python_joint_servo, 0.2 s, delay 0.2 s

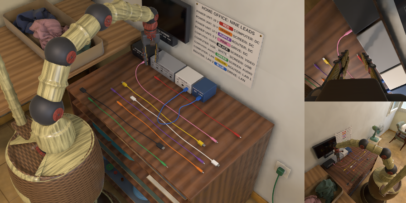R joints -15 35 37 50 0 57 -44, 737 185 805, 0 0 -100, 85 -52 0, 44. Torso joints 134. Base. Camera -301 -990 2063, 46 53 -71, 73 -68 -2
arm.servo_j([-0.254, 0.613, 0.654, 0.872, 0.004, 1.000, -0.770])
arm.gripper.move(0.044)
torso.move(0.134)
base.move(0.000, 0.000, 0.000)

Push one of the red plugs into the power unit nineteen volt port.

arm.servo_j([-0.201, 0.572, 0.667, 0.914, -0.005, 0.991, -1.272])
